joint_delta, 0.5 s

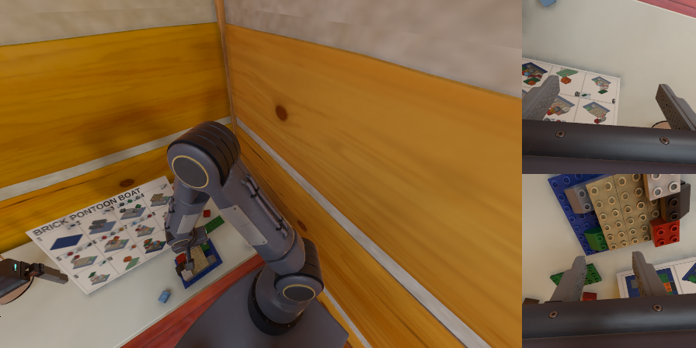R joints -40 46 -13 118 -44 24 88, 392 -45 838, 19 -6 -98, 31 95 0, 51. L joints -11 16 -18 96 -16 68 0, 441 299 1031, 0 0 -100, 0 100 0, 110. Torso joints 511. Base. Camera 31 -53 1524, 50 -46 -73, -68 -74 0

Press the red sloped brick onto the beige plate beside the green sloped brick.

R720474502407578556413500 L500499500501500499500500
